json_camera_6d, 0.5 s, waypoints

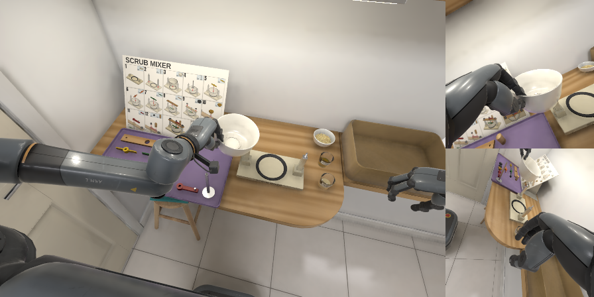R 470 134 561, 1 61 79, -77 -50 39, 35, tips 17 21 123, 26 72 125, 6 73 124, -13 41 67. L -14 -23 636, 32 27 91, -19 96 -22, 0, tips 14 -39 123, 24 -50 124, 6 -45 63, -13 -42 57. Base. Head 11 53. Camera 711, 0 -61 -80
{"right": {"position": [0.470, 0.134, 0.561], "rotation": [-0.638, 0.614, -0.465, -0.770, -0.503, 0.393], "gripper": 0.035, "thumb": [0.017, 0.021, 0.123], "index": [0.026, 0.072, 0.125], "middle": [0.006, 0.073, 0.124], "ring": [-0.013, 0.041, 0.067]}, "left": {"position": [-0.014, -0.023, 0.636], "rotation": [0.926, 0.104, -0.363, -0.193, 0.957, -0.216], "gripper": 0.000, "thumb": [0.014, -0.039, 0.123], "index": [0.024, -0.050, 0.124], "middle": [0.006, -0.045, 0.063], "ring": [-0.013, -0.042, 0.057]}, "base": [0.000, 0.000, 0.000], "head": [0.200, 0.920]}

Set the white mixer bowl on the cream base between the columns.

{"right": {"position": [0.471, 0.135, 0.561], "rotation": [-0.638, 0.614, -0.465, -0.770, -0.503, 0.392], "gripper": 0.035, "thumb": [0.017, 0.021, 0.123], "index": [0.026, 0.072, 0.125], "middle": [0.006, 0.073, 0.124], "ring": [-0.013, 0.041, 0.067]}, "left": {"position": [0.100, -0.008, 0.637], "rotation": [0.924, 0.099, -0.369, -0.189, 0.958, -0.215], "gripper": 0.000, "thumb": [0.021, -0.060, 0.114], "index": [0.023, -0.034, 0.116], "middle": [0.006, -0.045, 0.063], "ring": [-0.013, -0.042, 0.057]}, "base": [0.000, 0.000, 0.000], "head": [0.197, 0.919]}
